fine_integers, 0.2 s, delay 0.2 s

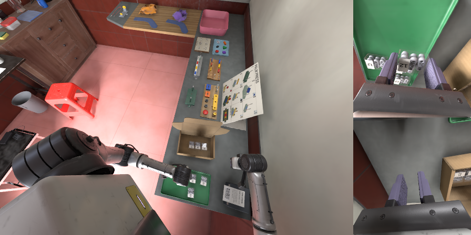R 471 -148 917, 0 0 -100, -63 78 -1, 24. L 220 9 849, 4 -6 -100, 77 64 -1, 53. Base. Camera 201 45 1629, 29 31 -90, 74 -67 0
47107,-14815,91705,-10521,29578,-91,2428,22038,939,84870,13139,27833,-555,5334,0,0,0

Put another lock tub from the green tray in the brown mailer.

47132,-14795,91715,-10521,29577,-93,2428,27023,5210,89237,13156,27843,-536,4969,11,1,0
